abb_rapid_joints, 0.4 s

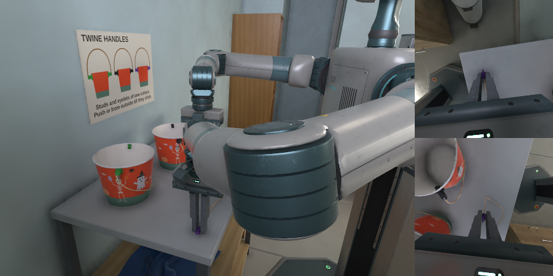R joints 94 27 -94 115 -88 86 17, 518 -72 111, 0 1 -100, -94 33 0, 12. L joints 88 38 -103 117 81 -78 151, 519 158 13, 0 0 -100, 94 -34 0, 12. Torso joints 634. Base. Camera 507 700 470, -1 -94 -35, -100 0 2
T_ROB_R: MoveAbsJ [93.6,27.4,-94.2,114.9,-88.3,86.0,16.9], vmax, fine, tool0;
T_ROB_R: g_MoveTo 12.1;
T_ROB_L: MoveAbsJ [87.9,37.7,-103.2,117.1,81.5,-77.8,150.9], vmax, fine, tool0;
T_ROB_L: g_MoveTo 12.1;
Set_torso [634.4];
Set_base [0.0,0.0,0.0];

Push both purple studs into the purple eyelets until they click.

T_ROB_R: MoveAbsJ [94.5,28.3,-93.6,114.9,-87.2,86.7,15.0], vmax, fine, tool0;
T_ROB_R: g_MoveTo 0.1;
T_ROB_L: MoveAbsJ [92.8,37.4,-101.8,118.2,86.9,-79.9,143.0], vmax, fine, tool0;
T_ROB_L: g_MoveTo 0.0;
